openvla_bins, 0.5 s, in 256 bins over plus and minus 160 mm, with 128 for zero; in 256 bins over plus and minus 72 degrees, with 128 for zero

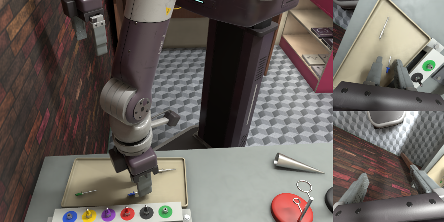R -192 -175 740, 0 76 65, 64 50 -59, 94. L -53 149 611, 4 74 67, 45 58 -68, 30. Camera 542, 0 -76 -65

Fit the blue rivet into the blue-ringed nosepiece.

128 128 128 128 128 128 255 129 137 134 128 128 128 45
